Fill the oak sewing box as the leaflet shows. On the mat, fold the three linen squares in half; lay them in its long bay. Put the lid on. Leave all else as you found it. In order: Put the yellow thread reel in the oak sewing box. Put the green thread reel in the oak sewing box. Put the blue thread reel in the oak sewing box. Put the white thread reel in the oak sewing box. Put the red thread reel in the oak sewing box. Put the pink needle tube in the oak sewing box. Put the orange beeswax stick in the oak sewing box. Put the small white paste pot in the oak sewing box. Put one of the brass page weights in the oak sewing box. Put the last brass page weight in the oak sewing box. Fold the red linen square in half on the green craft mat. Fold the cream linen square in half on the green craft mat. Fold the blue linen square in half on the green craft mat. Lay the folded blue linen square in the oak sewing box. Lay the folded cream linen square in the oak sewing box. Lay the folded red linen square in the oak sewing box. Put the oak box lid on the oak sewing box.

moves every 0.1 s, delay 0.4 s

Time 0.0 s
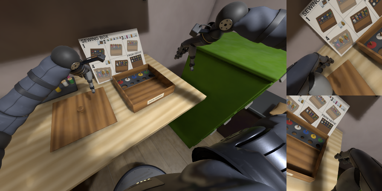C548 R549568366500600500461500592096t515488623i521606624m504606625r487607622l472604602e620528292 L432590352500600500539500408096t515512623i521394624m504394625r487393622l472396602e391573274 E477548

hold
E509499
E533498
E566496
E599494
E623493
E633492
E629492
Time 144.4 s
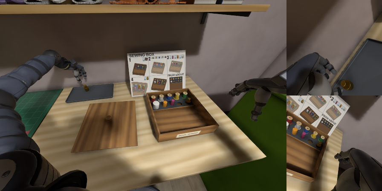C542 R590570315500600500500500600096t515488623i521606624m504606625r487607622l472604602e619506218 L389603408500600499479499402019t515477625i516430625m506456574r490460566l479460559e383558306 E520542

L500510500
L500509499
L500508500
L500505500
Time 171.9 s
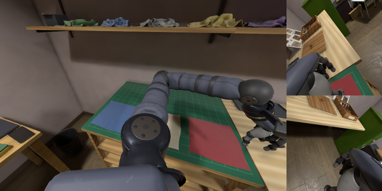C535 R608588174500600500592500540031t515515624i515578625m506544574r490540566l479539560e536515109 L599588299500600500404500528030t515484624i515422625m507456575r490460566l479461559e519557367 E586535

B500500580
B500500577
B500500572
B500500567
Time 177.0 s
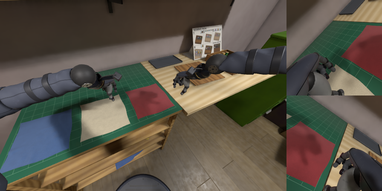C545 R547597360489599494458501591031t515515624i515578625m506544574r490540566l479539560e610517285 L462597349512599502502501400030t515484624i515422625m507456575r490460566l479461559e382560293 E500545

R489511519500498503500e479503516 L524521512500490497500
Re491499506 L517524508501494498500
R500500500 L509517503
hold
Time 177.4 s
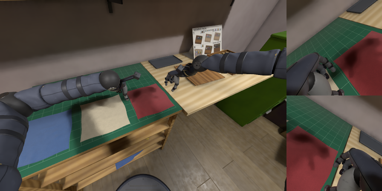C545 R539604375483598490453501588031t515515624i515578625m506544574r490540566l479539560e603529298 L477604357518598505523501403030t515484624i515422625m507456575r490460566l479461559e397566305 E500545

L500500500
hold
hold
hold
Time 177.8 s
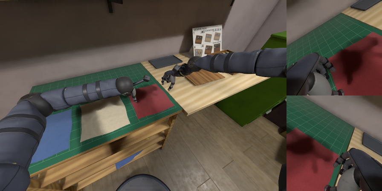C545 R536607379481598489451500587031t515515624i515578625m506544574r490540566l479539560e598529302 L485613361521597507533500406030t515484624i515422625m507456575r490460566l479461559e406571309 E500545

hold
L499499500
hold
hold
L500500499
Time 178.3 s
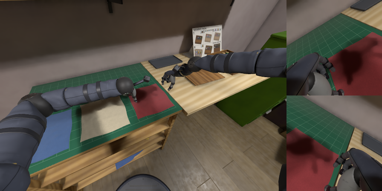C545 R536607379481598490452500588031t515515624i515578625m506544574r490540566l479539560e598529302 L485613361521597508533500406030t515484624i515422625m507456575r490460566l479461559e406571309 E500545

hold
R501498499
R502493496 L500500500
R503487493
R504481490
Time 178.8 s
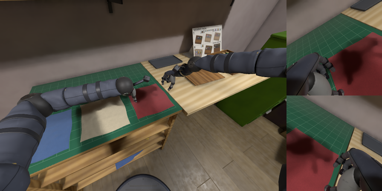C545 R536607379481598490452500588031t515515624i515578625m506544574r490540566l479539560e598529302 L485613361521597508533500406030t515484624i515422625m507456575r490460566l479461559e406571309 E500545

R505478489
R505477488
R505479489
R505481490
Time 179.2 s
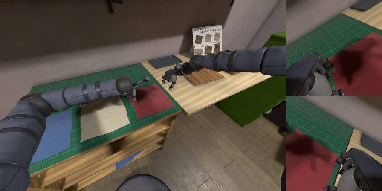C545 R537602377481598490452500588031t515515624i515578625m506544574r490540566l479539560e600526299 L485613361521597508533500406030t515484624i515422625m507456575r490460566l479461559e406571309 E500545

R504485492
R503488494
R501492496
hold
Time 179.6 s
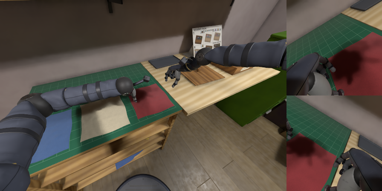C545 R539594373481598490452499588031t515515624i515578625m506544574r490540566l479539560e602521295 L485613361521597508533500406030t515484624i515422625m507456575r490460566l479461559e406571309 E500545

hold
R500500500
hold
hold
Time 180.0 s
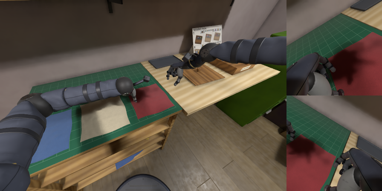C545 R540590370481598490452500588031t515515624i515578625m506544574r490540566l479539560e604519292 L485613361521597508533500406030t515484624i515422625m507456575r490460566l479461559e406571309 E500545

R503499500
R509497499501501499500
R515495499502501499500e506495491
R521493498503501499500e509494487
R527492496503502498500
R532492494504502498500
R536491492504502499500e519498476
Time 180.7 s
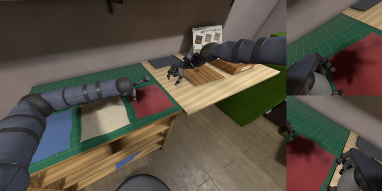C545 R543589370482598491452499588031t515515624i515578625m506544574r490540566l479539560e606518289 L485613361521597508533500406030t515484624i515422625m507456575r490460566l479461559e406571308 E500545

R540491489504503499500e520498472
R541491487505503499500e522501469
R540493484505502499500e523505466
R539495481505502500500e524510464
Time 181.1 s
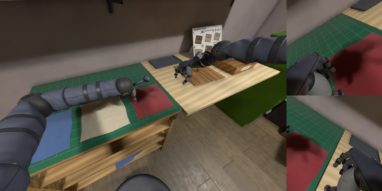C545 R553586369483599496454496589031t515515624i515578625m506544574r490540566l479539560e611517284 L485613361521597508533500406030t515484624i515422625m507456575r490460566l479461559e406571309 E500545

R536498478506501502500e524514461
R531501476506500503500e523519461
R523505474506499504500e522526463
R514508475506498506500e520533465
